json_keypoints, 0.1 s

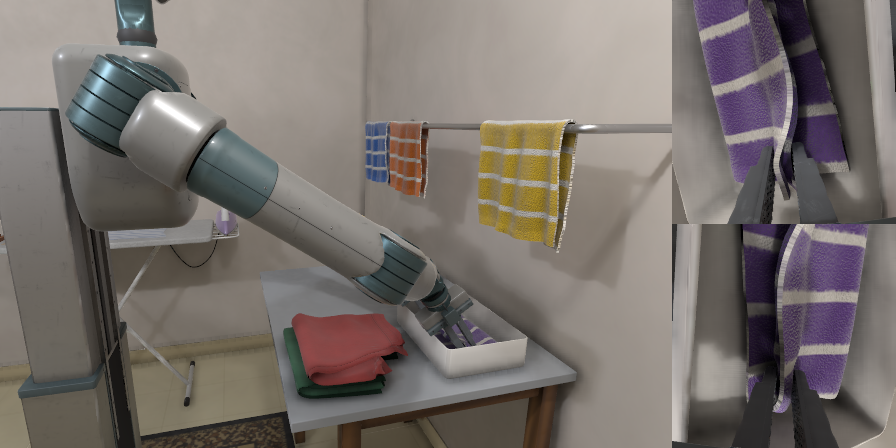R 758 -29 835, 56 1 -83, 83 0 56, 16. L 758 140 835, 56 1 -83, -83 0 -56, 18. Base. Camera 214 -854 1392, 23 94 -24, 97 -24 0
{"right": {"points": [691.8, -29.9, 935.0, 743.4, -29.1, 825.2, 773.6, -29.1, 845.3]}, "left": {"points": [690.6, 139.0, 934.1, 741.9, 140.0, 824.0, 773.4, 140.0, 845.2]}, "base": [0.0, 0.0, 0.000]}

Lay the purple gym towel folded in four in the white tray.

{"right": {"points": [695.5, -30.1, 936.8, 743.4, -29.2, 824.4, 781.8, -29.3, 850.3]}, "left": {"points": [693.9, 138.7, 936.3, 741.7, 139.7, 823.9, 779.9, 139.7, 849.5]}, "base": [0.1, 0.0, 0.000]}
